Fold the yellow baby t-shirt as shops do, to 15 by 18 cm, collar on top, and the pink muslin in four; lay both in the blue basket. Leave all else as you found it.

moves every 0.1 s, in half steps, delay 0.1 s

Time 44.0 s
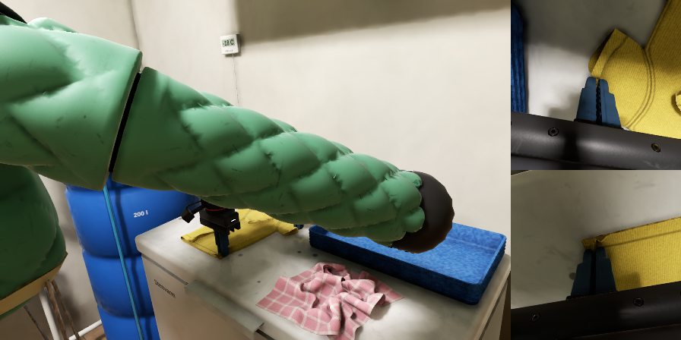C518 R467627457499600500429499570003e546558360 L521627486500600500429500570002e412518521

hold
R497504500 L496502499
hold
hold
hold
hold
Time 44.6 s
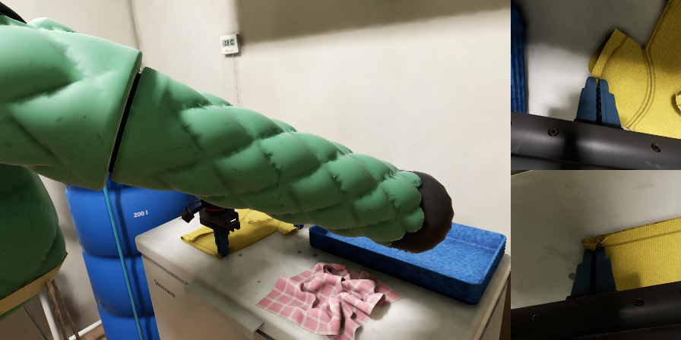C518 R467627457499600500429499570003e546558360 L521627485500600500429500570002e412518521

hold
hold
hold
hold
hold
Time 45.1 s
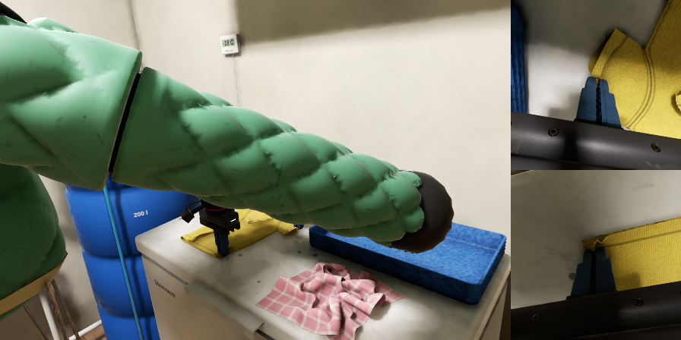C518 R467627457499600500429499570003e546558360 L521627485500600500429500570002e412518521

hold
hold
hold
hold
hold
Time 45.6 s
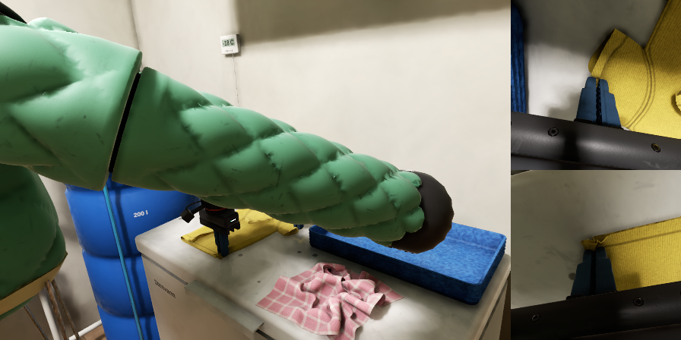C518 R467627457499600500429499570003e546558360 L521627485500600500429500570002e412518521

hold
hold
hold
hold
hold
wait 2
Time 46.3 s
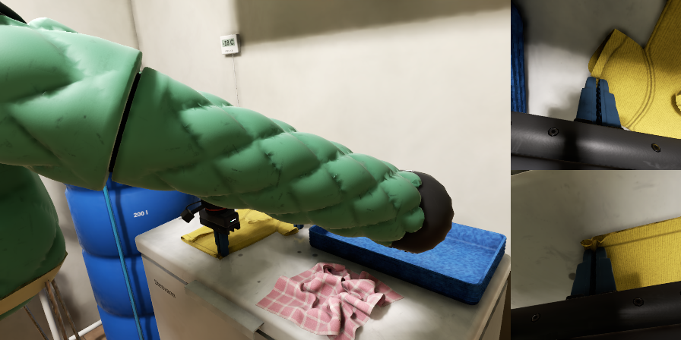C518 R467627457499600500429499570003e546558360 L521627485500600500429500570002e412518521

hold
hold
hold
hold
hold
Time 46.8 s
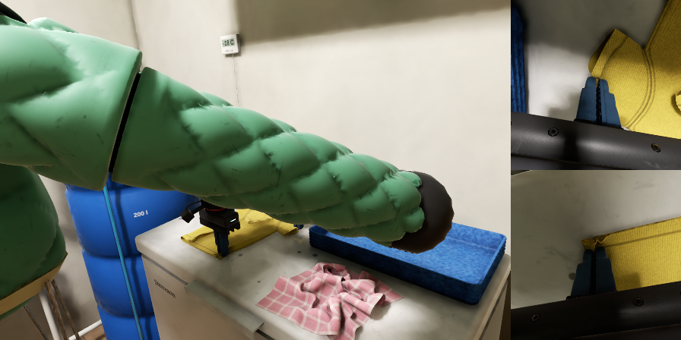C518 R467627457499600500429499570003e546558360 L521627485500600500429500570002e412518521

hold
hold
hold
hold
hold
hold
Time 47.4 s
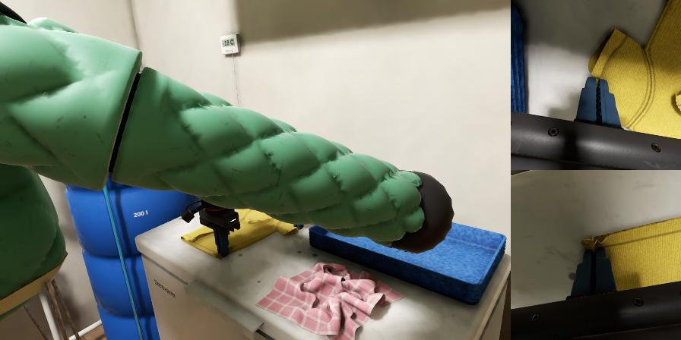C518 R467627457499600500429499570003e546558360 L521627485500600500429500570002e412518521

hold
hold
L496500502
R497502500 L496498502
R497500500 L494494501
